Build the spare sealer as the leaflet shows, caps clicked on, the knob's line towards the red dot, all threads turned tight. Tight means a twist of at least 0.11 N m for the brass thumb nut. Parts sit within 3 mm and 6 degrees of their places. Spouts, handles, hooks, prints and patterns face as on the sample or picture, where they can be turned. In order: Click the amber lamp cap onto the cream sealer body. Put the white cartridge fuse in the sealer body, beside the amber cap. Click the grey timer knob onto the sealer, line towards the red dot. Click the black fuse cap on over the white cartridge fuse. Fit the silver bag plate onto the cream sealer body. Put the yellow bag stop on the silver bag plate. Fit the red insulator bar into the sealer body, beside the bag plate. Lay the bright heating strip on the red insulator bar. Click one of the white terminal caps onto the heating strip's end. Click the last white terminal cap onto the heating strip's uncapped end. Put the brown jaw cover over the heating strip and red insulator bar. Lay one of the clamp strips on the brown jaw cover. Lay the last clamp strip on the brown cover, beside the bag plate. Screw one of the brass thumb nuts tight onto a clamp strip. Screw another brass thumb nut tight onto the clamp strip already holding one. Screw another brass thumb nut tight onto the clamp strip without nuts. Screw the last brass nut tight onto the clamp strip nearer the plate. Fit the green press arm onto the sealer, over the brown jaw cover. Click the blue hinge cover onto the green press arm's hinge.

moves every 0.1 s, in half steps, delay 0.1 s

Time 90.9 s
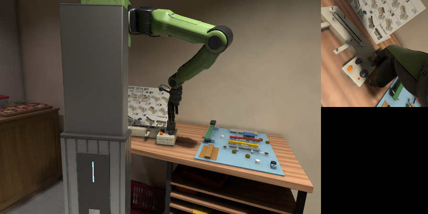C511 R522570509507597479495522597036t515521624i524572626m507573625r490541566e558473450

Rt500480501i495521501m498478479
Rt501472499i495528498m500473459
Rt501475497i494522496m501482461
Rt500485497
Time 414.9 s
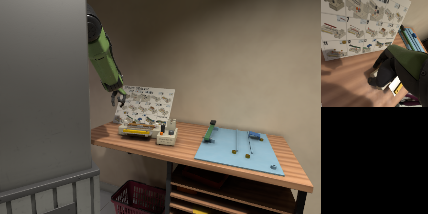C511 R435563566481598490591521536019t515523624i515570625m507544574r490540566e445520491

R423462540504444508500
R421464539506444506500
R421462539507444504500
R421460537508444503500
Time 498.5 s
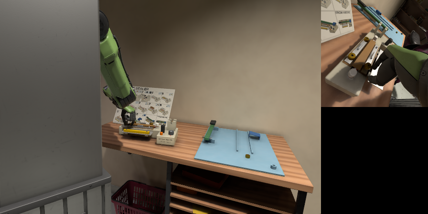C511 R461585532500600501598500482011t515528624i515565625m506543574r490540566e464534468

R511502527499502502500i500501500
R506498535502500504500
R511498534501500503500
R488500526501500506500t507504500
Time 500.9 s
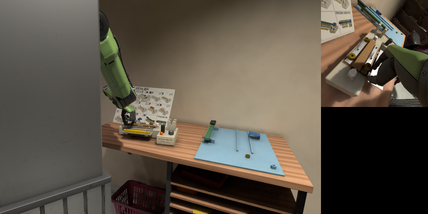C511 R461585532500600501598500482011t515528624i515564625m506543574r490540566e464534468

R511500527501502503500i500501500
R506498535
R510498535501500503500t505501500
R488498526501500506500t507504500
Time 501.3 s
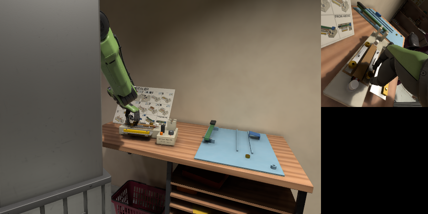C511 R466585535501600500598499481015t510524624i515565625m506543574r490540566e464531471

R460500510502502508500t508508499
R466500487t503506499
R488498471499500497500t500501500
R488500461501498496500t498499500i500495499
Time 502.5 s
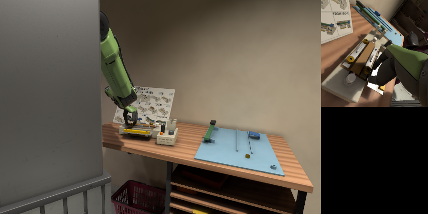C511 R463585532501600500598499481011t515528624i515565625m506543574r490540566e464533468

R518500502499500497500
R531500508
R521500519
R502500530501500506500
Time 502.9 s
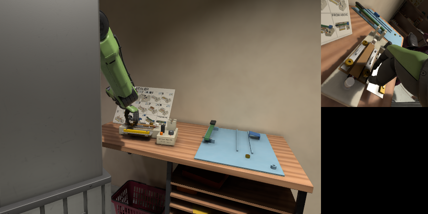C511 R466585532503600499598497481012t515528624i515565625m506543574r490540566e466533468

R505500537t504503500
R512500537502500504500
R491500525501500506500t508507500
R461500508502502508500t506510499
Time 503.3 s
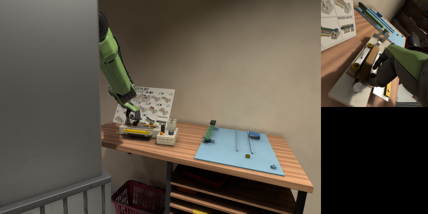C511 R466585538500600500598500481018t512522625i515565625m506543574r490540566e463530472

R463498490502500504500t502506499
R486500474499500497500t500505499i501494499m500500499r500500499
R490502465t498498500i499497500m499500500r500500501
R484500466499500497500i499496500
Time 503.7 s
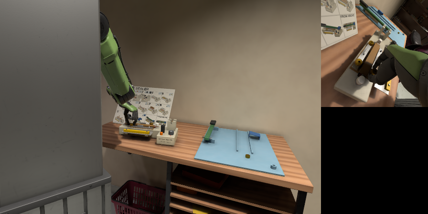C511 R462585537498600500598502481010t517531624i515568626m506544574r490540565e462531472

R510498478499498494500m500500501
R543500492499500490500
R537502513499500494500i500500499
R512502529501500503500
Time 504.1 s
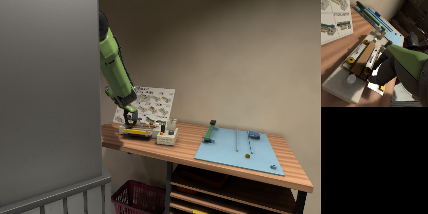C511 R465584532502600500598498481010t515529624i515565626m506543574r490540566e465533468

R507498536i500501500
R512498537501500503500t507503500
R490500527501502506500t509507500
R460502510502502508500t507510499
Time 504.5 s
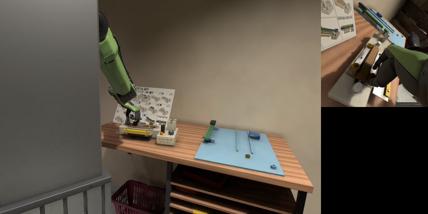C511 R466584538500600500598500482018t511521625i515565625m506544575r490540566e463530472

R463500490502500504500
R486500474499498497500i500498500
R490500465t498499500
R485500464499500497500t497498500
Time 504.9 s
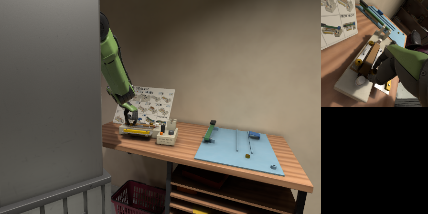C511 R462585537498600500598502481010t518531624i515569626m506544575r490540566e462531472

R511500476499500494500i500496499
R542500494498500492500
R538500515i500500499
R512500529501500503500i500501500
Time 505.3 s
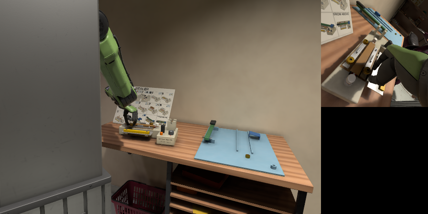C511 R465585532502600499598498481010t515529624i515564625m506544575r490540566e465533468

R507500536t503502500
R513500535502500504500t507503500
R491500525501502506500t509507500
R460500510502502508500t507510499
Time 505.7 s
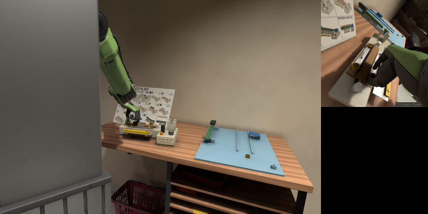C511 R466585538500600500598500482018t511521625i515565625m506544575r490540566e463530472

R463498490502500504500t503507499
R486498474499500497500
R490502465t499499500
R484500466499500497500t498497500i500496499
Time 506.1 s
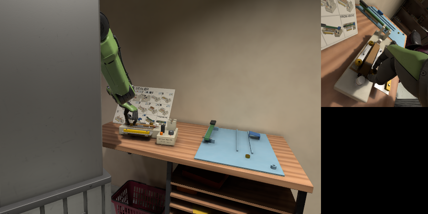C511 R462584537498600500598502481010t518531624i515568626m506544575r490540566e462531472

R513500477499498494500t497497500i500496499
R545500494499500490500
R539502514499500494500i500500501
R510500528501500503500i500501500
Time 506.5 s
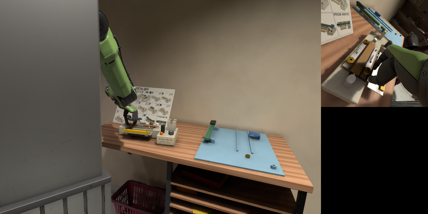C511 R465585532502600500598497481011t515528624i515565625m506544575r490540566e465533468

R506498535t503503500
R512500537501500503500t507504501
R490500527501502506500t509507500
R460500510502502508500t508510499
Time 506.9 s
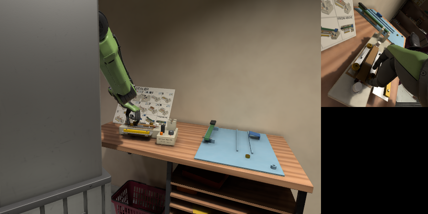C511 R466585538500600500598500482018t511521625i515565625m506544575r490540566e463530472

R464500489502500504500t504507499i500499500
R486500474499500497500
R490500465t498499500i500497500
R484500466499500497500t497497500i500496500
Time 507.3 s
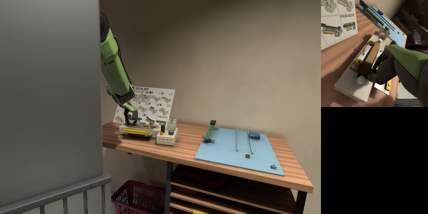C511 R462585537498600500598502481010t518531624i515568626m506544575r490540566e462531472

R513500477499498494500t497497500i500496499
R545500494498500492500
R539500514i500500499
R510500528501500503500i500501500
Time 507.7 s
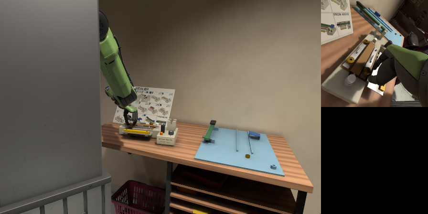C511 R465584532502600500598497481010t515529624i515564625m506544575r490540566e465533468

R507500536
R512500537502500504500t507503500i500501501
R490500527501502506500t509507500
R460500510502502508500t507510499
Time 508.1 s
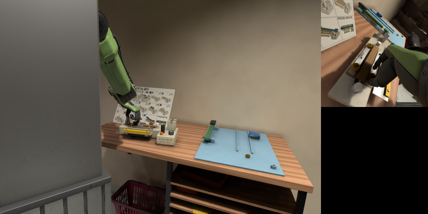C511 R466585538500600500598500481018t511521625i515565625m506544575r490540566e463530472

R464500489502500504500t503507499
R486500474499498497500
R490500465t499499500i500496499
R484500466499500497500t498497501
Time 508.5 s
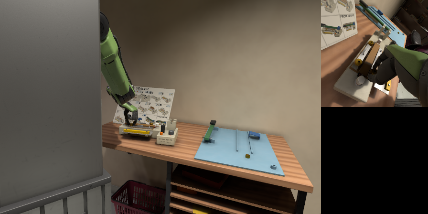C511 R462585537498600500598502481009t518532624i515568626m506544575r490540566e462531472

R513500477499500494500i500496499
R544500495498500492500t498498500
R538500515i499500500
R510500528501500503500
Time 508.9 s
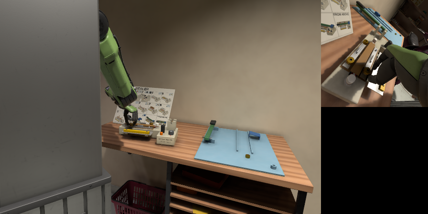C511 R465584532502600500598498481010t516529625i515564625m506544575r490540566e465533468

R509500534i500501500
R513500535502500504500t507504500
R490500527501502506500t508507499
R460500510502502508500t508511499
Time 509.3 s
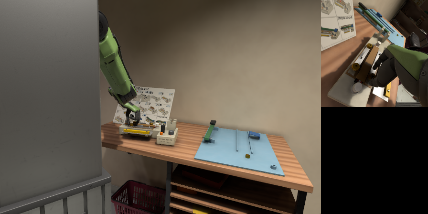C511 R466585538500600500598500482019t511521625i515565625m506544575r490540566e463530472

R463498490502500504500t504508499
R487500472499500497500t502503500
R490502465t498498500
R484500466499500497500t497497500i500496499
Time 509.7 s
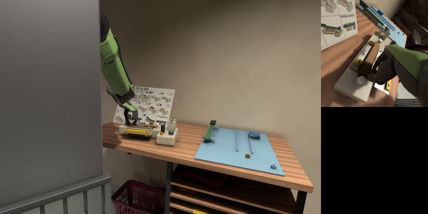C511 R462585537498600500598502481009t518532624i515568626m506544575r490540566e462531472

R512498479499498494500i500496500
R545500494498500492500t499498500
R539500514i499500500
R510500528501500503500i500501500
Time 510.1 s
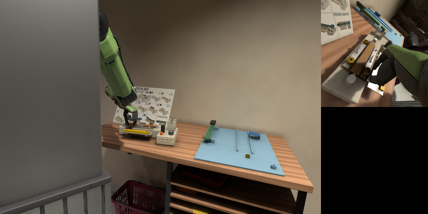C511 R465584532502600500598498481010t516529624i515564626m506544575r490540566e465533468

R507500536i500501500
R512500537502500504500t507504500
R491500525501502506500t508507500
R459500511502502508500t506510500
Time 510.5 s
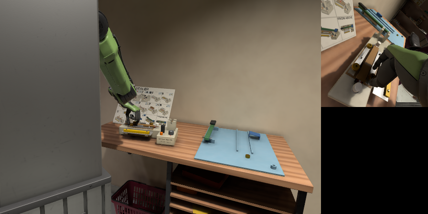C511 R466584538500600500598500481018t512521625i515565625m506544575r490540566e463530472

R459500504502500508500t503506500
R477500502
Rt499499500i500497499
Rt498497500i500495499
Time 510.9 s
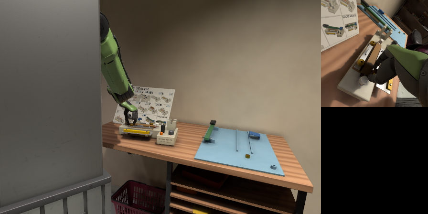C511 R461584540496600500598504481010t518531625i515569626m506544575r490540566e460530474

R496500495500500500500t497497500i500494499
R501500484499500497500i500493499
R503502471499500494500
R492502461i500492498
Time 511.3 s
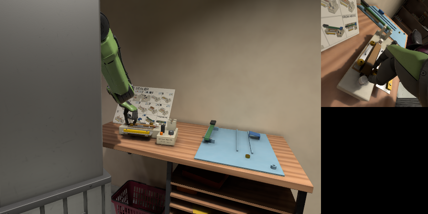C511 R462584539497600501598503481013t515528625i515569626m506544575r490540566e461530473

R484500463499500497500i500492498
R510500478499500494500
R542500494498500492500
R539500514i499503501
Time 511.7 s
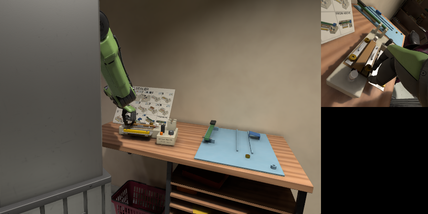C511 R461584532500600500598500481009t515528625i516561624m506543575r490540566e463533469

R513500528501500503500i499504501
R506498535t503502500
R510500535501500503500t507504499i500502500
R488500526501500506500t509507499
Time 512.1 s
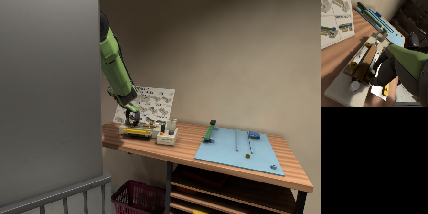C511 R466585536501600500598499481016t508523625i515564625m506544575r490540566e464531471

R460502510502502508500t507510498
R464500489502500504500t503506499
R487498472499500497500t501501500
R488500463t498498501
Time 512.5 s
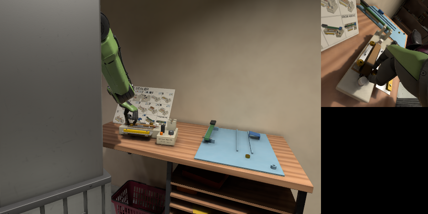C511 R462585539497600501598503481010t517530624i515568626m506544575r490540566e461530473

R484500466499500497500i500496500
R513500477499500494500i500496500
R545500494499500490500
R539500514499500494500i500500499
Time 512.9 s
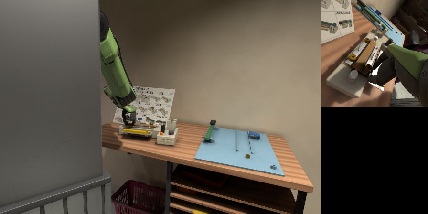C511 R461585532500600500598500481011t516528624i515565626m506544575r490540566e463533468

R512500529501500503500i500501500
R507500536499500504500
R512500537501500503500
R491500525501500506500t509507499
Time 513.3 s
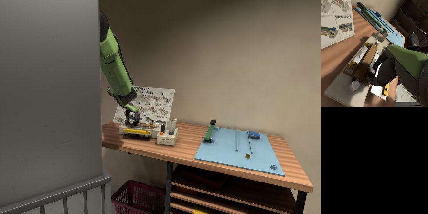C511 R466585536501600500598499481016t509523625i515565626m506544575r490540566e464531471

R461500508502500508500t507510499
R464500489502500504500t503506499
R484500473499500497500t501501500
R487502465t498498500i500497499
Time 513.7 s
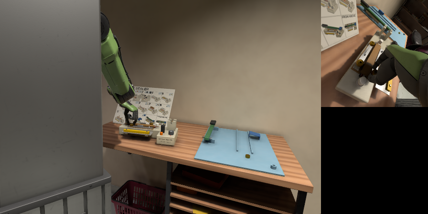C511 R462584539497600500598503481010t517530624i515568626m506544575r490540566e461530473

R481500466i500496499
R499500480499500497500i500495499
R519500493501500496500t499499500i500498499
R522500500501500496500
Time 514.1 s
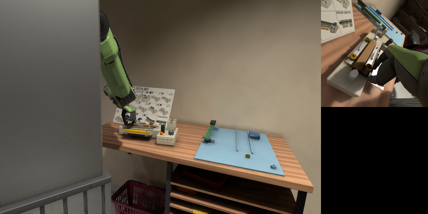C511 R460585532499600500598500481011t516529624i515565625m506544575r490540566e463533469

Ri500501500
hold
hold
hold
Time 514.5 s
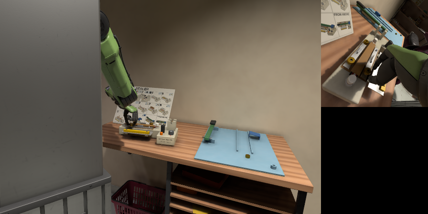C511 R463585533501600500598499481011t515528624i516565625m506544575r490540566e464533468

R500500500
R502500504500492500500t500499500i500502500
R502500511501478503500
R503500517501466503500
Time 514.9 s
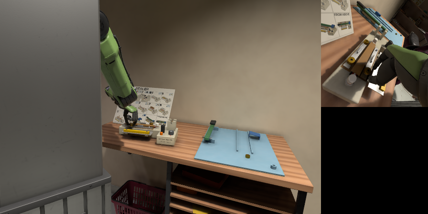C511 R463585533501600500599499483011t515528624i516565625m506544575r490540566e465533468

R505500518502460501500
R503502514502462501500i499500500
R501506506502466501500
R499506502500478500500
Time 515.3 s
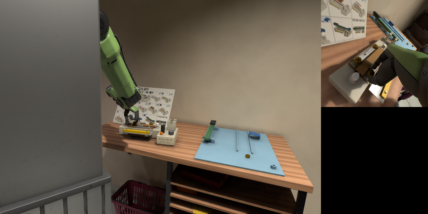C511 R464585536499600501600500509013t515527624i515567625m506544575r490540566e470534466

R500502500500490500500
hold
hold
Rt500504500i500496500
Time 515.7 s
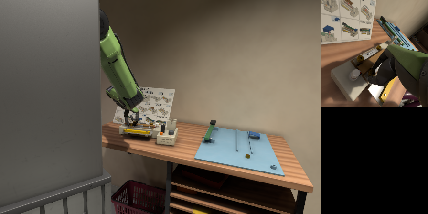C511 R464586536500600501598500519013t515527624i515567625m506544575r490540566e472534464

hold
Rt500499500i500496500
Rt500499500i501496500
R500500500i501496500
Ri500496500
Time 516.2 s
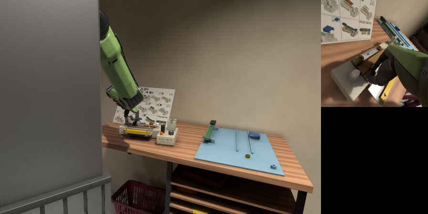C511 R464586536500600501598500519010t515527624i516561625m506544575r490540566e472534464

R498498499502506501500t501508498i501494498m500500499r500500499
R498498499502514501500t502520494i503483493m500500497r500500497
R498500499502518501500t502522493i503481492
R499500502500518500500t502521493i503480492m500500497r500500497
R499498502499518502500m500500497r500500497
